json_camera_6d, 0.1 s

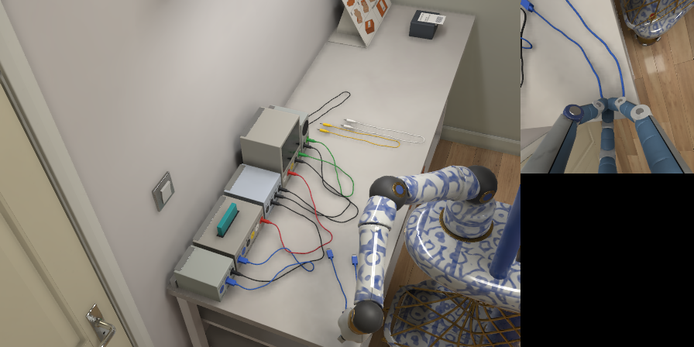R 244 431 1538, -3 37 93, 28 89 -35, 0, tips 0 -5 147, 5 4 147, -5 4 146. Base. Camera 2287, -8 -70 -71
{"arm": {"position": [0.244, 0.431, 1.538], "rotation": [0.960, -0.247, 0.130, 0.277, 0.895, -0.351], "gripper": 0.000, "thumb": [0.000, -0.005, 0.147], "index": [0.005, 0.004, 0.147], "middle": [-0.005, 0.004, 0.146]}, "base": [0.000, 0.000, 0.000]}

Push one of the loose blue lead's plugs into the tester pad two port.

{"arm": {"position": [0.242, 0.419, 1.538], "rotation": [0.960, -0.247, 0.130, 0.277, 0.895, -0.350], "gripper": 0.027, "thumb": [0.000, 0.017, 0.133], "index": [-0.022, -0.012, 0.125], "middle": [0.020, -0.011, 0.126]}, "base": [0.000, 0.000, 0.000]}
